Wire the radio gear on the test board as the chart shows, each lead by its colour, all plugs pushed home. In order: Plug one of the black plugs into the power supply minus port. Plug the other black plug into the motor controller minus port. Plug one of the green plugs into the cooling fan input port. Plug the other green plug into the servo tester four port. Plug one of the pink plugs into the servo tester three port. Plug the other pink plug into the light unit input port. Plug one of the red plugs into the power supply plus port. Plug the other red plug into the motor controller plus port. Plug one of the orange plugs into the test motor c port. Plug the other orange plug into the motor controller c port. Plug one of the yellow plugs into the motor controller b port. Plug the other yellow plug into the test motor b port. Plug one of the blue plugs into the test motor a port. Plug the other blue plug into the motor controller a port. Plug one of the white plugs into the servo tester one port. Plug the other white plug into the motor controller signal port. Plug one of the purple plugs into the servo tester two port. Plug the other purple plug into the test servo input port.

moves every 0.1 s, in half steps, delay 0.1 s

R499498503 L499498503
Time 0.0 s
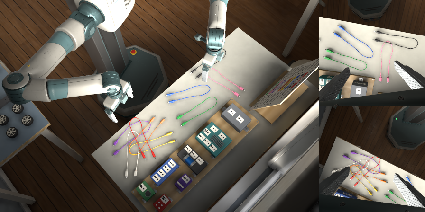C567 R435835388500600500549500587128e350757381 L539847442500600500549500587128e542789526

R499492503 L499494503
R499480503e504482499 L499480503e498484494
R499462503e504464499 L499462503e499466496
R499446503e504448499 L499444503e499450496
R497434505e503438501 L497434505e496442495
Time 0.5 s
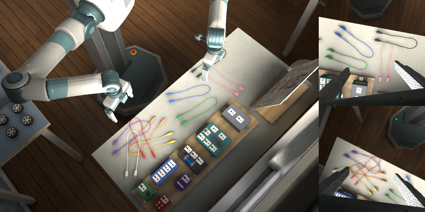C567 R435833388500600500549500587128e350755381 L539844441500600500549500587128e542787526

R499434504e503438501 L499434504e496442495
R499440503e504442501 L499442504e496448495
R499446503e504446499 L499448503e496452495
R499446503e504446499 L499446503e498450494
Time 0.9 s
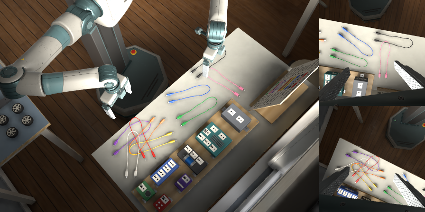C567 R435822388500600500549500587128e350745382 L539834442500600500549500587128e542777526

R499448503e504446499 L499446503e498450494
R499456503e505452496 L499456503e499454496
R497470503e505464496 L499472504e499468496
hold
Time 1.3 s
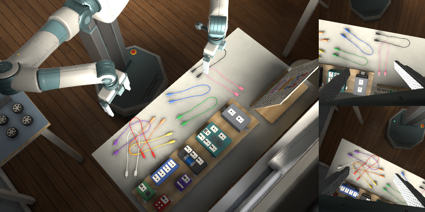C567 R435814388500600500549500587128e350736382 L539825441500600500549500587128e542768526

hold
R499498504
L499496503
hold
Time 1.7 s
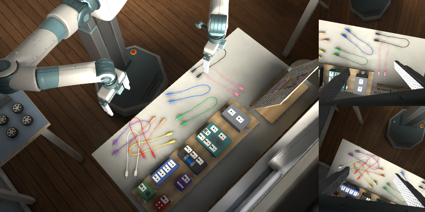C567 R434812388500600500549500587128e350734381 L539824442500600500549500587128e542766526

hold
R499496503 B502498498
B508492491
B517483479
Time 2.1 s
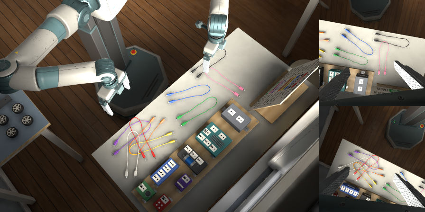C567 R434812388500600500549500587128e350734381 L539824441500600500549500587128e542766526

B526473467
B534465458
B539459452
B540456448
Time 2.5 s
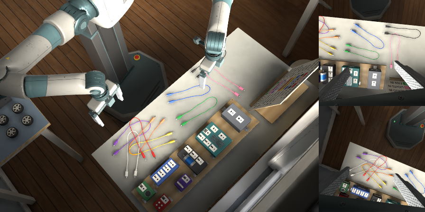C567 R425812371500600500557500582128e340734372 L534824415500600500557500582128e544766498

B539457449
B537460452
B532466459
B524475469
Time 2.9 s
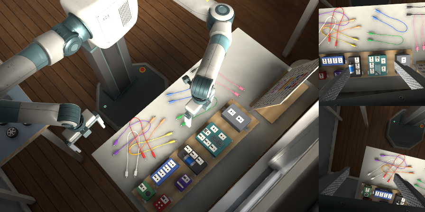C567 R404813344500600501569499572128e320734359 L518824370500600501569499572128e542766452

B515485480
B506494492
hold
hold
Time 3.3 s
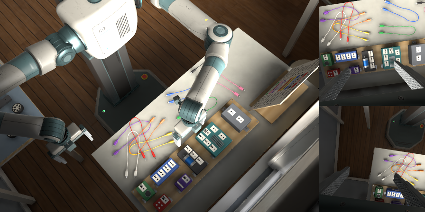C567 R394812334500600501574499568128e312734355 L510824353500600501573499568128e540766434

hold
hold
hold
hold
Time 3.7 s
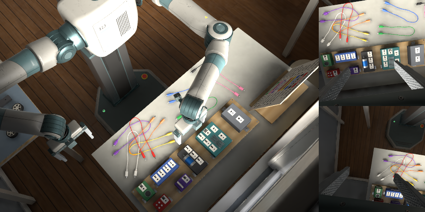C567 R394812336500600500573500568128e312734355 L510824354500600500573500568128e539766433

hold
hold
hold
hold
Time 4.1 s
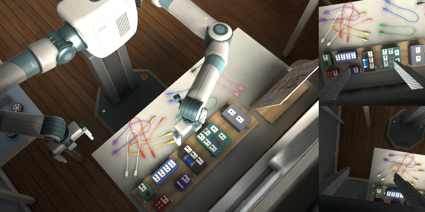C567 R394812335500600500573500568128e312734355 L510824354500600500573500568128e539766433

hold
L503506522503494503460
L510514547506486506460
L518528585511472513460
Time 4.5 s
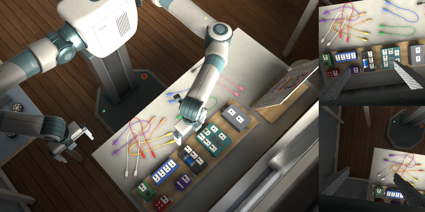C567 R394812335500600500573500568128e312734355 L510824354500600501573500568113e540766434

L523540612515464518460
L527550630516456522460
L528552638517454526486e576562605
L526552641515454527500e574562619
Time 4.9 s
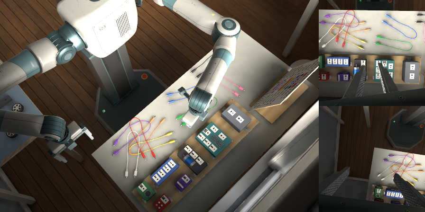C567 R394812335500600500573500568128e312734355 L513830370490599507559500581036e550774445

L526552641516454528500e570560633
L526554641514454529500e562562641
L526554639512454530500e554562655
L526552639508454531500e547558670
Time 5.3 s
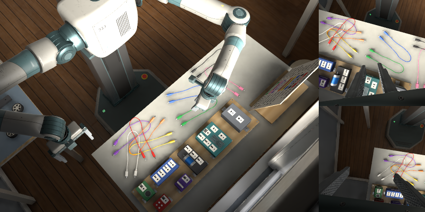C567 R394812335500600500573499568128e312734355 L518840394473596510534500594034e563784468

L525552637506454530500
L527552637504454530500
L526550635502454531500
L526550635499456530500
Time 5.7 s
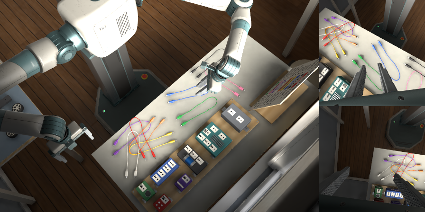C567 R394812335500600500573500568128e312734355 L523849417455589503508501600034e570793498

L526550633499456530500
L526550633497456528500
L523550631495456529500
L523552631493456528500
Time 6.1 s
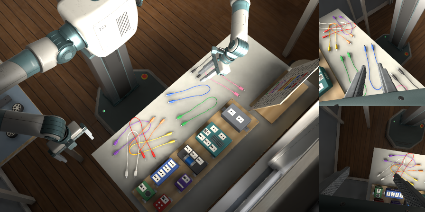C567 R394812335500600500573500568128e312734355 L527858439441580488481500598034e568797532

L523554630490456527500
L521562626489456525500
L519570620489458523500
L512580604488462521500
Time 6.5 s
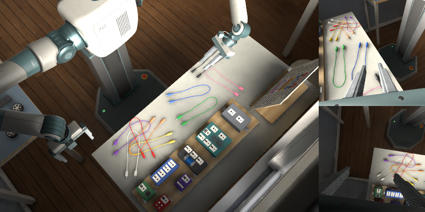C567 R394812335500600500573500568128e312734355 L531867461434568468456500590034e560792561

L505586583489468516500
L496580552493478511500
L492564526496486506500
L492538507
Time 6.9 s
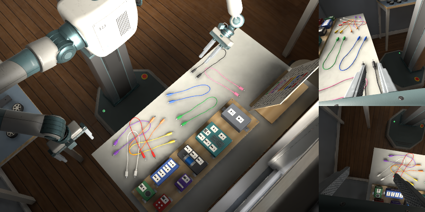C567 R394812335500600500574500568128e312734354 L532881476435558451439500579034e554789572

L492518503500498500500
L496504501
hold
hold
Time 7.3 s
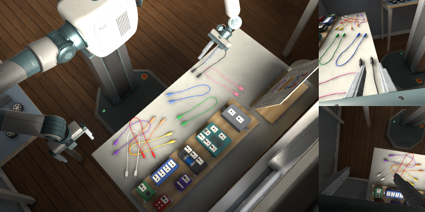C567 R394812335500600500573500568128e312734354 L531886477436557448437500578034e553792572

hold
hold
hold
L498496501
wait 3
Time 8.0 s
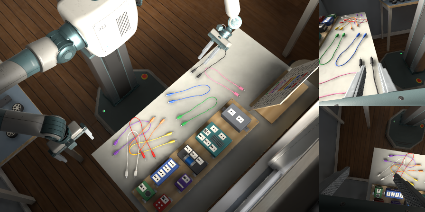C567 R394812335500600500573500568128e312734354 L531886477436557448437500578034e553792572

L487504492500498500492
L473508482e505506490
L458516470500496500500
L454522463499494498500
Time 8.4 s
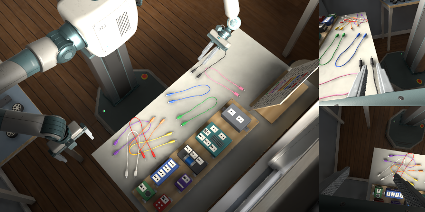C567 R394812335500600500573500568128e312734354 L530887476436557448437500577026e553792571

L454528463499494498500
L455532467500494500500
L469530477
L480524486
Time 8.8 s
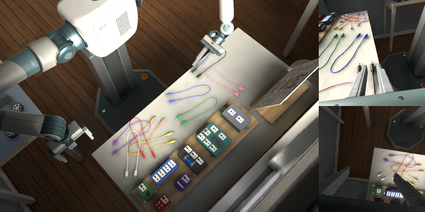C567 R394812335500600500573500568128e312734354 L522891469438557446434500575026e554796569

L491514492
hold
hold
hold
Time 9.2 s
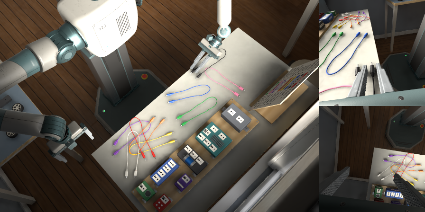C567 R394812335500600500573500568128e312734354 L520895467439557446433500575026e554800567

L499498503500500500474
hold
hold
hold
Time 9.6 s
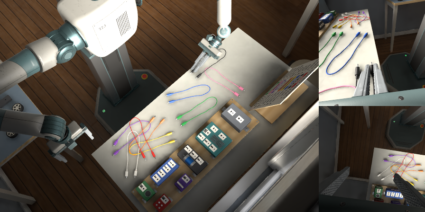C567 R394812335500600500573500568128e312734354 L520895467439557446433500575011e554800567

L498496501
L498476501
L497450499499500498500
L499410496503502495500
L497376491504504494500
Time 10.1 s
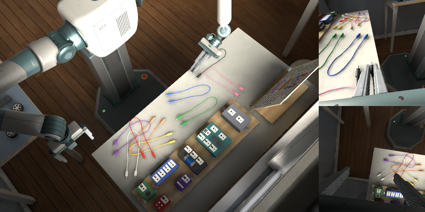C567 R394812335500600500573500568128e312734354 L520892467439558446433500575011e554797568

L497356484508506491500
L493348479509508489500
L493346473509508489500
L492346469511508488500
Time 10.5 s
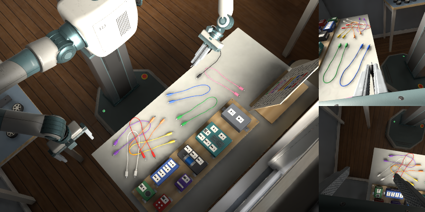C567 R394812335500600500573500568128e312734354 L519869465441563450436501576011e554785572

L492346469511508488500
L492346469511508488500
L493346473509508489500
L494346477509508489500
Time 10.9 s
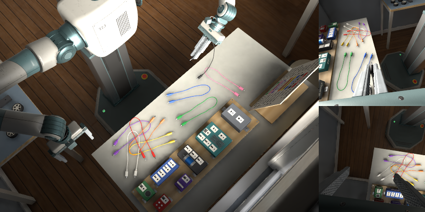C567 R394812335500600500573500568128e312734354 L518843459444571457439500579011e556778572

L494344481509508489500e533482447
L493342485511508488500
L494340489510508486500
L495340491508508487500
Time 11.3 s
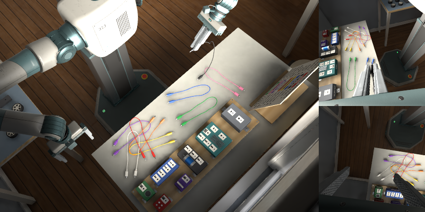C567 R394812335500600500573500568128e312734354 L518817455448577463442500582011e561775564

L496340495508510487500
L501340502510510486500
L526344521513510483500
L554350541516510478500
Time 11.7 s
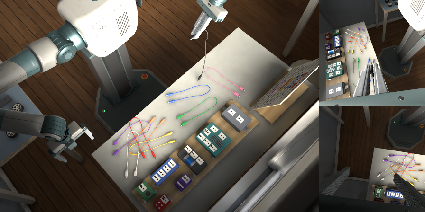C567 R394812335500600500573500568128e312734354 L518790454454584470446501584011e568769549

L576374557518510473500e507420459
L586400562518510471500e497416484
L589438565520510470500e488422508
L591470564517510469500e484442522
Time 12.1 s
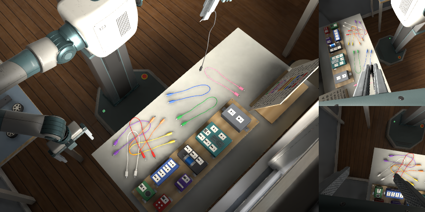C567 R394812335500600500573500568128e312734355 L529768462466592480451501587011e570756541

L588494561517508469500e483458531
L585506558515508470500e477458544
L585528558515508470500e474466553
L588554561515508470500e474486560
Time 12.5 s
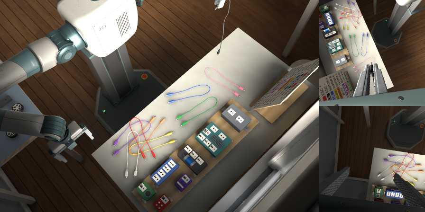C567 R394812335500600500573500568128e312734354 L544765472482598490455501589011e566747547

L591580562515510470500e479516558
L591600564514510468500e481538557
L572620543514510468500
L541636514514510466500
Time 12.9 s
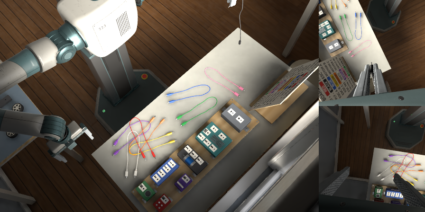C567 R394812335500600500573500568128e312734354 L560776482500600499460500591011e562748557

L512642479514512466500
L495642453513512468500
L490636432509512472500
L488628420508510474500e541512402
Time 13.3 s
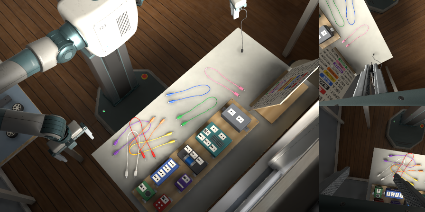C567 R394812335500600500573500568128e312734355 L565800481520598508465500594011e564754557

L488622409506510475500
L488616401504510475500
L485610393505508477500
L486606389504508480500
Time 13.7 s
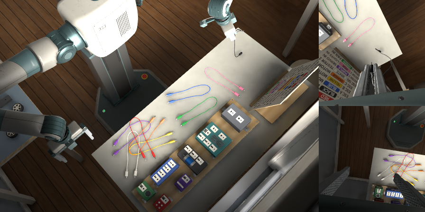C567 R394812335500600500573500568128e312734354 L564822466535593511470500596011e571757537

L488602384504506482500e515544332
Re502498499 L489600381502506482500e501548335
L492594376503506484500
L494590371501506485500
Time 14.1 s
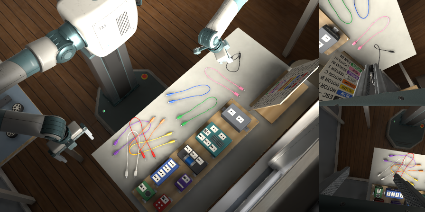C567 R394812335500600500573500568128e312733354 L562840446546588513474499597011e574764509

L501578365500506487500
L506568361501504489500e463544360
L513560358501504489500e454540364
L519554356e448538372
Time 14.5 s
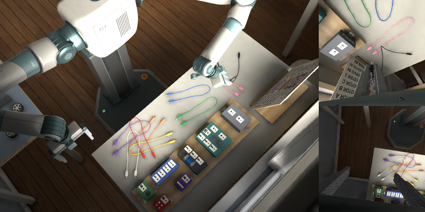C567 R394812335500600500573500568128e312734355 L561854423553584513477499597011e570773483

L519560373498502494500e449542393
L517574401499502496500e456548420
L513574439e465550446
L509564470e477540470
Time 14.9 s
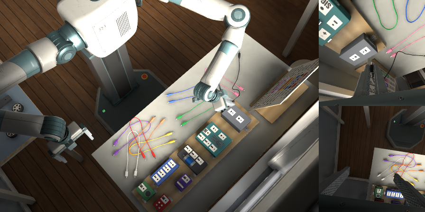C567 R394812335500600500573500568128e312734355 L564865401556581514478499597011e562780464

L505540490
L502520499
hold
hold
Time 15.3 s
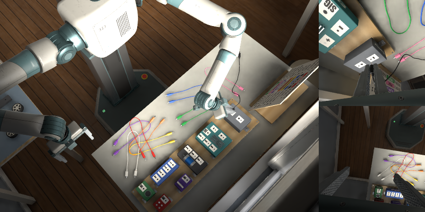C567 R394812335500600500573500568128e312734355 L565874397557581513478500598011e559786460

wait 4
L501498504
hold
L501498504
hold
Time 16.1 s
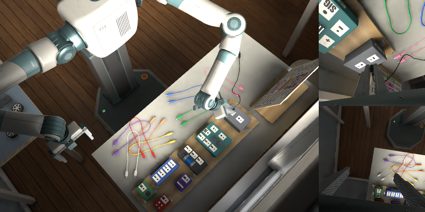C567 R394812335500600500573500568128e312734355 L565874397557581513478500598011e559786460

hold
L501500504
L503504503
L503508503
L503512501
L501512502
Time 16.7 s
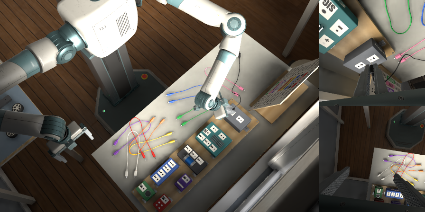C567 R394812335500600500573500568128e312734355 L566875397557581513478500598011e559786460

L501512502
L501512502
L501514502
L499514504
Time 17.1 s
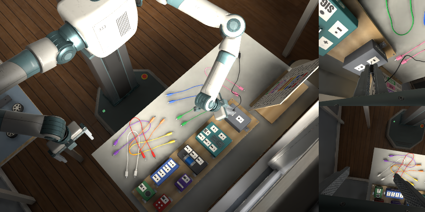C567 R394812335500600500573500568128e312734355 L566877397557581513478500598011e558788460

L499514504
L501516504
L501520504
L501518504
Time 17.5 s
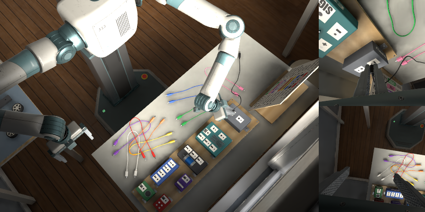C567 R394812335500600500573500568128e312734355 L566879397557581513478500598011e558789460

L501522504
L501524504
L501528504
L501500502500500500500
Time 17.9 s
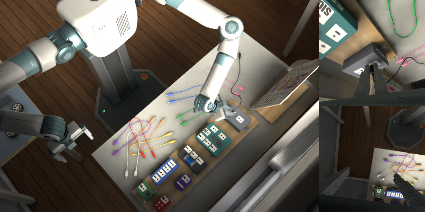C567 R394812335500600500573500568128e312734355 L566881397558580513478500598011e557791459

L501500502499500503500
hold
hold
hold
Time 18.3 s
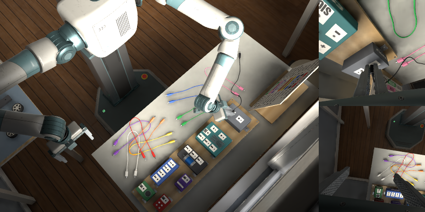C567 R394812335500600500573500568128e312734355 L566881397558581513478500597011e557791459

hold
hold
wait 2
L499500503498502501510
hold
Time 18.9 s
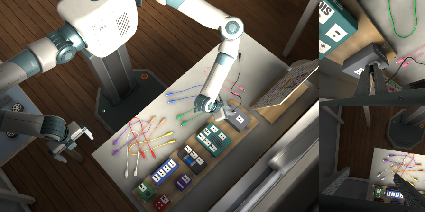C567 R394812335500600500573500568128e312734355 L566881397557581513478500598011e557791460

hold
L501498504
hold
hold
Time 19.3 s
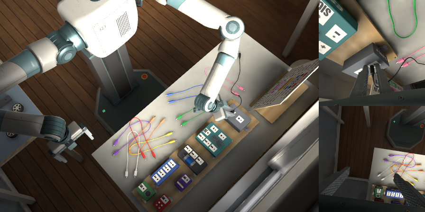C567 R394812335500600500573500568128e312734355 L566881397557581512479500598021e558791460

hold
L492484501
L480466498
L463434496
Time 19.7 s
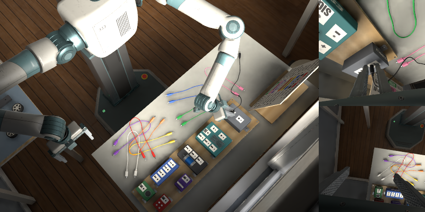C567 R394812335500600500573500568128e312734355 L565880397557581512479500598021e558791460

L453412497499504504500e506450492
L462414519499520517500
L482428548498536532512
L505452572498550543500
